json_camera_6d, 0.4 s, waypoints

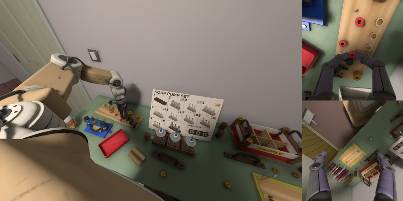R 408 243 126, 0 74 67, -38 -62 69, 126, tips 0 -74 146, 0 74 147. L -193 112 745, 0 74 67, 8 -67 74, 14, tips 0 15 146, 0 -16 146. Base. Head 38 42. Camera 621, 0 -74 -67
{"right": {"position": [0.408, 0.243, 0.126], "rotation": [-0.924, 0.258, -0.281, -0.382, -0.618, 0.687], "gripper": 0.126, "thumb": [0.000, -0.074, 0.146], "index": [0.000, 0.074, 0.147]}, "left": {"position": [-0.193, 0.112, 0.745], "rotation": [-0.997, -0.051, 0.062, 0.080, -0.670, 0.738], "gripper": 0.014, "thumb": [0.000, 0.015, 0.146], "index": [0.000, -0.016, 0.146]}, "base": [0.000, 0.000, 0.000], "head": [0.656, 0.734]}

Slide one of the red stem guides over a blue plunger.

{"right": {"position": [0.408, 0.244, 0.125], "rotation": [-0.921, 0.263, -0.288, -0.390, -0.613, 0.687], "gripper": 0.126, "thumb": [0.000, -0.074, 0.146], "index": [0.000, 0.074, 0.147]}, "left": {"position": [-0.167, 0.063, 0.679], "rotation": [-0.984, -0.119, 0.136, 0.180, -0.663, 0.727], "gripper": 0.001, "thumb": [0.000, 0.001, 0.140], "index": [0.000, 0.006, 0.136]}, "base": [0.000, 0.000, 0.000], "head": [0.656, 0.734]}
